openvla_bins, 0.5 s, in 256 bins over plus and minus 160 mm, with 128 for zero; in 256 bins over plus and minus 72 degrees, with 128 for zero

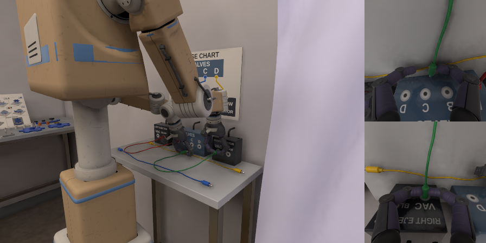R 143 139 896, 11 94 32, -74 -13 66, 6, tips 0 -11 128, 0 11 129. L 15 152 985, 28 86 42, -64 -16 76, 38, tips 0 30 132, 0 -25 130. Base. Camera 1257, 0 -98 -21

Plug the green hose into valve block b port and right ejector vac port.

128 128 128 128 128 128 0 128 128 128 128 128 128 128 128 128 128 128 128 49 128 126 128 128 128 129 128 128 128
